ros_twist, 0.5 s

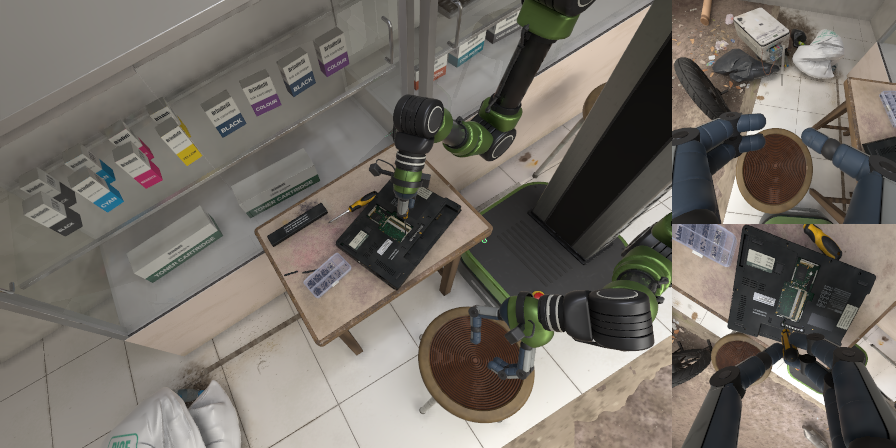R 483 -163 835, 5 -4 -100, -75 -66 -1, 0, tips 0 -8 144, 12 14 146, -12 6 146. L 563 188 843, 71 0 -70, 3 -100 2, 34, tips 0 26 129, 12 -25 130, -12 -25 130. Camera 734 207 1608, -10 -48 -87, -84 51 -18

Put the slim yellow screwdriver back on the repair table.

right_twist: {linear: {x: 0.061, y: 0.026, z: 0.018}, angular: {x: 0.15, y: -0.45, z: 0.14}}
right_gripper: {position: 0.000}
right_thumb: {thumb_x: 0.000, thumb_y: 0.000, thumb_z: 0.000}
right_index: {index_x: 0.000, index_y: 0.000, index_z: 0.000}
right_middle: {middle_x: 0.000, middle_y: 0.000, middle_z: 0.000}
left_twist: {linear: {x: 0.049, y: -0.114, z: 0.028}, angular: {x: -0.17, y: 0.66, z: 0.20}}
left_gripper: {position: 0.035}
left_thumb: {thumb_x: 0.000, thumb_y: 0.007, thumb_z: 0.003}
left_index: {index_x: 0.000, index_y: -0.006, index_z: 0.003}
left_middle: {middle_x: 0.000, middle_y: -0.006, middle_z: 0.003}
